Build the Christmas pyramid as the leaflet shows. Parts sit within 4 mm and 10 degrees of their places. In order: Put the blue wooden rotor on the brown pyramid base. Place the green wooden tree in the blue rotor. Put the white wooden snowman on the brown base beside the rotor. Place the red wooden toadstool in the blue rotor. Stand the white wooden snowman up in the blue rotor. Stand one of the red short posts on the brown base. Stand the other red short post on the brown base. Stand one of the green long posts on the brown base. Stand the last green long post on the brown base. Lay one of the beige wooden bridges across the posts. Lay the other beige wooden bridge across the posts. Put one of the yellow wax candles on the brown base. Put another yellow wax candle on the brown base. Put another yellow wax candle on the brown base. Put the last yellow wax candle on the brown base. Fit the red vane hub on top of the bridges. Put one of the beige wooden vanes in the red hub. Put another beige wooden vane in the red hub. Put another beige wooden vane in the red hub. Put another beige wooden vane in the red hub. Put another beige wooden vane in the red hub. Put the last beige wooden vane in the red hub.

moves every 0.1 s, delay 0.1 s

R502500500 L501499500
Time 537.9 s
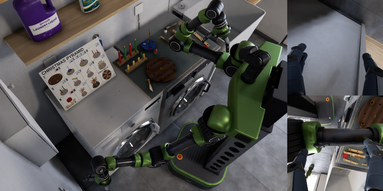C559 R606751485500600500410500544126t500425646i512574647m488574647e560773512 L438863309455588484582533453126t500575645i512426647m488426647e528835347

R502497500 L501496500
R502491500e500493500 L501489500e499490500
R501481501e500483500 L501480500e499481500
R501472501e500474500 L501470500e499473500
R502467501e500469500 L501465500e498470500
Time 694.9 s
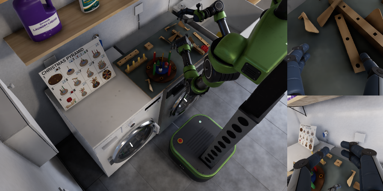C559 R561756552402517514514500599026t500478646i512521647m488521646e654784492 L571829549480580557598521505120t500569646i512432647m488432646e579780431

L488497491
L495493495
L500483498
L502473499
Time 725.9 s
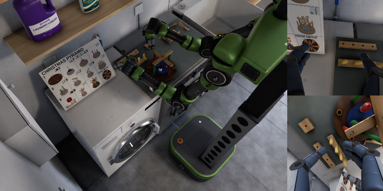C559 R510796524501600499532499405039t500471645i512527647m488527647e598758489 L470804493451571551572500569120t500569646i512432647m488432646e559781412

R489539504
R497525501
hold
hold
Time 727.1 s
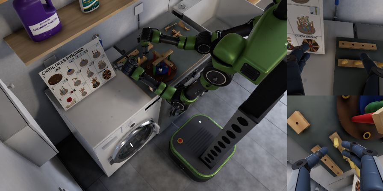C559 R504814527500600500524500403030t500476645i512522647m488523647e593752490 L470804493451571551572500569120t500569646i512432647m488432646e559781412

R502519500t500505500i500495500m500495500
R502513500t500505500i500495500m500495500
Rt500505500i500495500m500495500
R502503500t500505500i500495500m500495500
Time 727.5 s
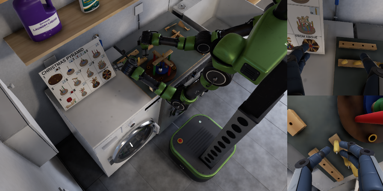C559 R504820527500600500524500403018t500482645i512517647m488517647e592751490 L470804493451571551572500569120t500569646i512432647m488432646e559781412

Rt500505500i500495500m500495500
Rt500505500i500495500m500495500
Rt500505500i500495500m500495500
Rt500505500i500494500m500495500
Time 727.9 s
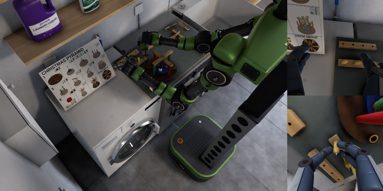C559 R504821527500600500524500403006t500488646i512511647m488511647e592751491 L470804493451571551572500569120t500569646i512432647m488432646e559781412

Rt500501500i500499500m500499500
Rt500504498i500497498m500497498
Rt500507496i500495497m500494497
R502498500t500509495i500493496m500492496
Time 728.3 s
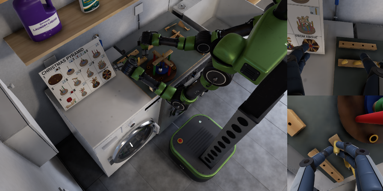C559 R504821527500600500524500403003t500490645i512509646m488510647e592751491 L470804493451571551572500569120t500569646i512432647m488432646e559781412

R502491500i500494498
R502483500t500506498i500495499
R504478504t500504499i500497499m500495498
R507478510500501500500
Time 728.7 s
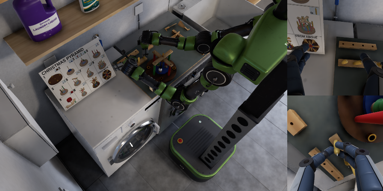C559 R504818527500600500524500403002t500490645i512508646m488510646e593751490 L470804493451571551572500569120t500569646i512432647m488432646e559781412

R514479521499502500500t500505498
R523478532
R535475540499503500500
R547472543498503500500
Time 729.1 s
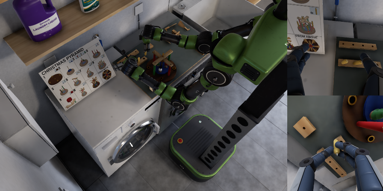C559 R508812533500600499523499403002t500490645i512508646m488510646e595753493 L470804493451571551572500569120t500569646i512432647m488432646e559781412

R558469538498504500500
R566467530498504500500t500506498m500494498
R571467515498504500500t500507497i500496498
R573468500498504499500t500508497i500495498m500492497
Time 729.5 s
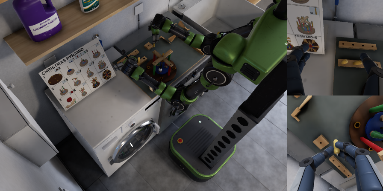C559 R525803545499600497519498402002t500490645i512508646m488510646e606762497 L470804493451571551572500569120t500569646i512432647m488432646e559781412

R572471483498504499500
R567474467498504499500
R560479452498504499500
R550484441497504499500
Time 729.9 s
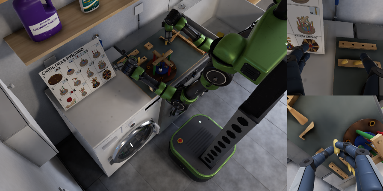C559 R548793539499600495514496401002t500490645i512508646m488510646e622774492 L470804493451571551572500569120t500569646i512432647m488432646e559781412

R539491431497504498500
R528499426497504498500
R516510425497504498500
R507520430498504499500
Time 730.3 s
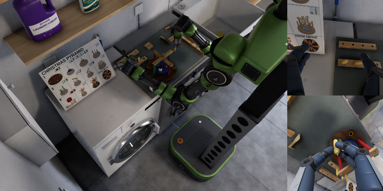C559 R558791521500600493511493401002t500490645i512508646m488510646e629779486 L470804493451571551572500569120t500569646i512432647m488432646e559781412

R501529445
R499533462
R499532479499501500500t500504498i500497499m500494498
R500528490
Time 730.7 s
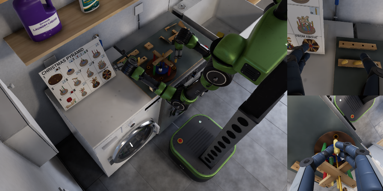C559 R558801504501600492508492401002t500490645i512509646m488510646e636782479 L470804493451571551572500569120t500569646i512432647m488432646e559781412

R500518496
R501510499
hold
hold
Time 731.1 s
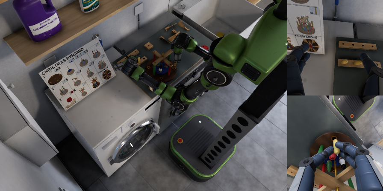C559 R558806503500600492507492401002t500490645i512509646m488510646e638782478 L470804493451571551572500569120t500569646i512432647m488432646e559781412

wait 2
R500501500501500499500
R499502500502500498500
R499504500503500498500
R499505500
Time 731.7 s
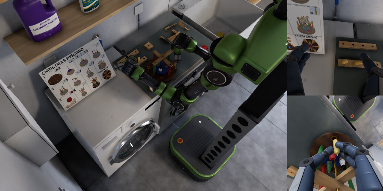C559 R558806503501600492507492401002t500490645i512509646m488510646e638782478 L470804493451571551572500569120t500569646i512432647m488432646e559781412

R500507500
R501507500
R502507500
R502507500
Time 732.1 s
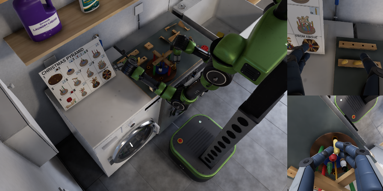C559 R557808503502600494507494400002t500490645i512509646m488510646e637782478 L470804493451571551572500569120t500569646i512432647m488432646e559781412

R501507500
R501507500
R501507500
R501507500
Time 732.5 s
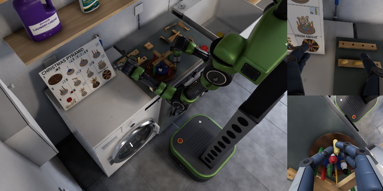C559 R558810503503600494507494400002t500490645i512509646m488510646e638782478 L470804493451571551572500569120t500569646i512432647m488432646e559781412

R501507500
R501507499
R502507499
R502506499
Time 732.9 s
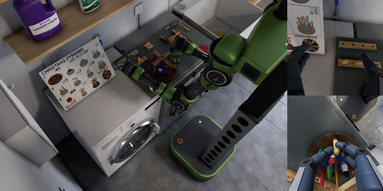C559 R557813503503600494507494400002t500490645i512509646m488510646e639782478 L470804493451571551572500569120t500569646i512432647m488432646e559781412

R501506500
R501507500
R501508500
R502508500m500493497
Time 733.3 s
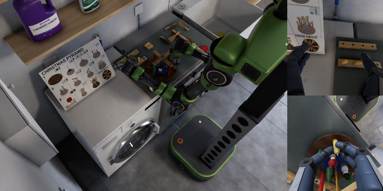C559 R557815503502600494507494400002t500490644i512509646m488510646e640783477 L470804493451571551572500569120t500569646i512432647m488432646e559781412

R502507500t500506498m500492497
R502505500t500507498i500496499
hold
Rm500492496
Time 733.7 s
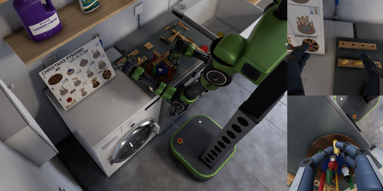C559 R557816503502600494507494400002t500490644i512508646m488510646e640783477 L470804493451571551572500569120t500569646i512432647m488432646e559781412

Ri500495498
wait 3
Rt500503499i500498500m500496499 L503499501499503505500t500492500i500508500m500509500
R502501500t500501500i500500501m500500501 L505499501497507511500t500488500i500512500m500512500
Rt500498500i500502500m500502500 L507499502494512519500t500489500i500512500m500512500
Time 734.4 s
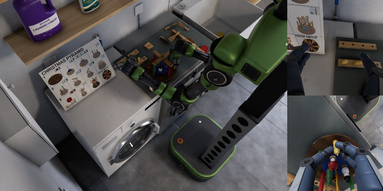C559 R557816503502600494507494400002t500490645i512508646m488509646e640783477 L470804493451571551573501569117t500567646i512433647m488434647e559781412

Rt500497500i500503500m500503500 L507499502491517525500t500489500i500511500m500512500
Rt500496499i500504499m500504499 L507499502488521528500t500489500i500512500m500512500
R501498500t500493500i500509500m500507500 L507499501487525529500t500489500i500512500m500512500
R501491500i500509500m500508500 L506499501487527528500t500489500i500512500m500512500
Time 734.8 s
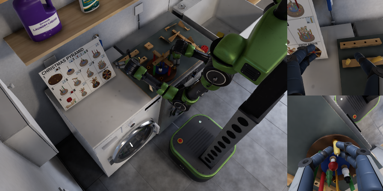C559 R558817503502600494507494400007t500487645i512511646m488512646e640783477 L471803494444563554580523556087t500553646i512448647m488449647e561782411

R500482501t500495501m500506501 L505499501487528527500t500489500i500512500m500512500
R500473501i500503501m500502501 L504499501487529526500t500489500i500512500m500512500
R501469502 L504499501488531525500t500488500i500512500m500512500
R508471507m500499500 L503499501488532524500t500495500i500502500m500502500
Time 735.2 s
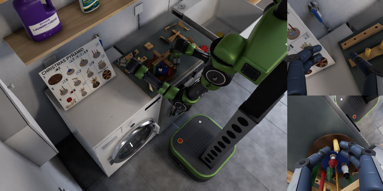C559 R558813503502600494507494400021t500481645i512519646m488519647e639782478 L472803494444555562581553527060t500540646i512462647m488463647e562782411

R516477514i500499500 L503499501488532524500t500495499i500504500m500504500
R530483525 L503499501489533523500t500496500i500504500m500503500
R542486536 L503499501489533523500t500495499i500504499
R548488543 L502499502490534522500t500490498i500508499m500508499
